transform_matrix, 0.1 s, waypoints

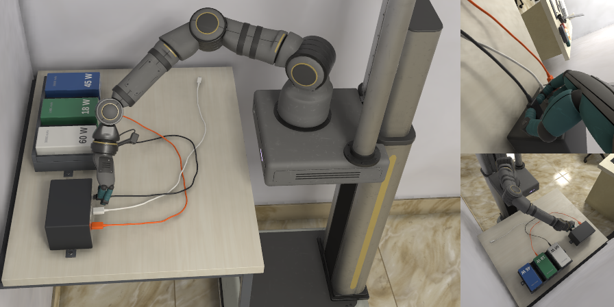R 574 174 45, 28 8 -96, -12 99 5, 6, tips 18 25 91, 15 50 91, 5 38 53. Base. Camera 413 1276 1281, -10 -71 -70, -99 9 5
matrix: -0.953 -0.118 0.279 0.574 -0.098 0.992 0.081 0.174 -0.286 0.050 -0.957 0.045; gripper: 0.006; thumb: 0.018 0.025 0.091; index: 0.015 0.050 0.091; middle: 0.005 0.038 0.053
base: 0.000 0.000 0.000

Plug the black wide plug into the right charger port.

matrix: -0.953 -0.113 0.281 0.585 -0.094 0.992 0.080 0.173 -0.288 0.050 -0.956 0.045; gripper: 0.000; thumb: 0.017 0.044 0.081; index: 0.019 0.035 0.081
base: 0.001 0.000 0.001
